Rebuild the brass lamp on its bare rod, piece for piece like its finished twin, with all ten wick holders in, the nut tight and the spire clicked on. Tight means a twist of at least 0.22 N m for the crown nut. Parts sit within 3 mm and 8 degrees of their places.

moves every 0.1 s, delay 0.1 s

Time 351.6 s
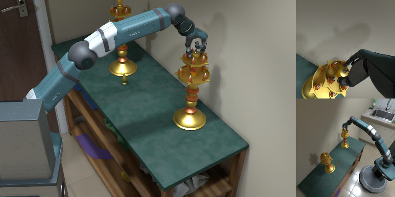C540 R549722583500600500591500541022t511522625i519573625m507544567e446692532

Rt486509499i513491500
Rt496511499i505490499m500500502
Rt506515500i495487498
Rt513517499i491484496
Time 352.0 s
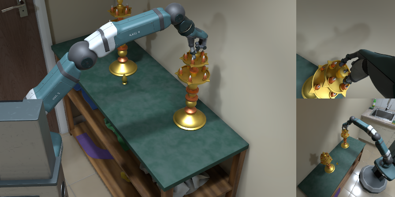C540 R549722583500600500591500541007t497531624i534563625m507544569e446692532

Rt514510500i492489497m500500501
Rt514510500
Rt515509499i493490496
Rt516510498i493490495
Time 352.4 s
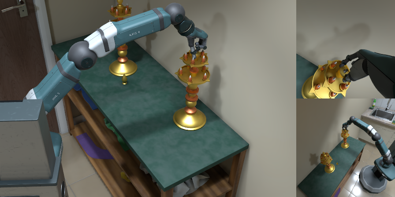C540 R549722583500600500591500541005t499533625i530561625m507544570e446692532

Rt517510497i492490495
Rt518511497i492490495
Rt519512497i492490496m500500501
Rt520513497i493489496
